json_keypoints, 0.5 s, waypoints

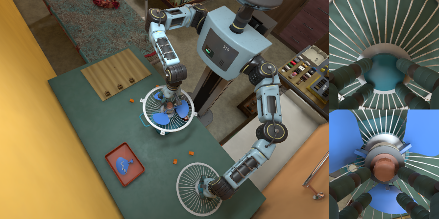R 450 40 251, 0 0 -100, 96 -27 0, 31, tips 18 -23 131, 19 24 131, -19 24 131, -19 -24 131. L 533 490 67, 0 0 -100, 72 70 0, 28, tips 19 22 130, 19 -22 130, -19 -21 130, -19 22 130. Base. Camera 776 299 971, -34 -28 -89, -79 60 11
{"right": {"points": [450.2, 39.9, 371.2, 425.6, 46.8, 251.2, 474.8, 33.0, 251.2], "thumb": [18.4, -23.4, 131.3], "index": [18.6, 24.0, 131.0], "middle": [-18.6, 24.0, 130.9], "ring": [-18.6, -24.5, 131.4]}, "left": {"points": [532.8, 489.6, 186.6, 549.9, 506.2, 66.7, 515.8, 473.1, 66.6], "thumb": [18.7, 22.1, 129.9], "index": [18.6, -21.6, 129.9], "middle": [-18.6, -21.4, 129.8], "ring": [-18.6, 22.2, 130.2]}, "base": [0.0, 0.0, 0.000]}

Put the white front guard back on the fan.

{"right": {"points": [419.3, -16.3, 398.2, 406.5, -11.5, 278.2, 432.3, -21.4, 278.2], "thumb": [18.4, -11.4, 129.3], "index": [18.6, 7.8, 128.1], "middle": [-18.6, 7.3, 127.9], "ring": [-18.6, -7.5, 128.4]}, "left": {"points": [533.3, 489.5, 208.9, 545.1, 500.9, 88.9, 521.8, 478.2, 88.9], "thumb": [18.8, 15.6, 128.5], "index": [18.6, -9.9, 126.5], "middle": [-18.6, -10.7, 127.2], "ring": [-18.6, 9.7, 126.6]}, "base": [0.0, 0.2, 0.000]}
